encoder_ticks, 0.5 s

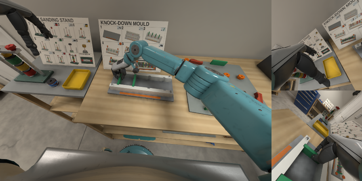R joints 82 -1 -74 60 86 -60 -31, 535 130 877, 0 4 -100, 9 100 4, 0, tips 15 36 124, 16 58 126, 7 45 63. L joints 79 62 -25 119 67 -115 49, 466 365 1121, 0 0 -100, -97 -25 0, 96, tips 15 12 123, 21 -106 124, 4 -106 125. Torso joints 249. Base. Camera 164 5 1292, 57 4 -82, 7 -100 0
2979,2032,1202,2731,3023,1369,1691,0,15,36,124,16,58,126,7,45,63,2946,2758,1759,3402,2807,740,2602,96,15,12,123,21,-106,124,4,-106,125,249,0,0,2048

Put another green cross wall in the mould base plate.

2976,2031,1201,2729,3021,1372,1689,5,15,33,124,15,61,126,7,45,63,2946,2758,1759,3402,2807,740,2602,96,15,12,123,21,-106,124,4,-106,125,249,0,0,2048
